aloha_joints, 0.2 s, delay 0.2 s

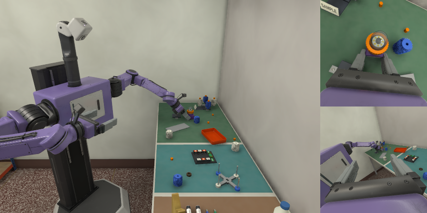R joints 151 87 36 132 13 -57 121, 364 -118 307, -3 100 -7, 99 2 -12, 94. L joints 90 113 73 120 24 65 53, 397 606 19, 45 46 -77, 72 -70 0, 46. Torso joints 570. Camera 948 -638 667, -49 78 -39, 85 52 -1
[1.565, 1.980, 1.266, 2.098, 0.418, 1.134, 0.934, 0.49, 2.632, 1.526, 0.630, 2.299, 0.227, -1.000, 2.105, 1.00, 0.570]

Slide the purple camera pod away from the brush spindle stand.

[1.567, 1.985, 1.267, 2.102, 0.424, 1.131, 0.933, 0.43, 2.633, 1.532, 0.629, 2.300, 0.223, -1.003, 2.109, 1.00, 0.571]
